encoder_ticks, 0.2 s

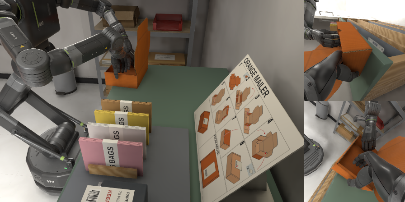R joints 65 40 -67 98 91 -70 -39, 442 -97 885, 0 -5 -100, 1 100 -5, 54, tips 15 12 125, 21 81 126, 4 81 126, -12 81 122, -27 83 110. L joints 63 50 -87 110 43 -23 -34, 497 96 850, 73 -7 -68, 9 100 0, 9, tips 14 -35 125, 21 -61 126, 4 -58 126, -13 -58 122, -28 -56 109. Torso joints 292. Base. Camera 699 -1024 1370, -8 82 -56, 99 11 1
2782,2506,1287,3168,3080,1256,1603,54,15,12,125,21,81,126,4,81,126,-12,81,122,-27,83,110,2768,2622,1058,3301,2533,1785,1664,9,14,-35,125,21,-61,126,4,-58,126,-13,-58,122,-28,-56,109,292,0,0,2048

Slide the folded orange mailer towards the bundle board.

2812,2534,1315,3181,3124,1210,1593,49,15,17,125,21,79,126,4,81,125,-12,80,122,-27,82,110,2749,2588,1082,3291,2499,1753,1693,0,17,-50,120,21,-55,124,4,-56,124,-12,-56,121,-28,-56,109,292,0,0,2048
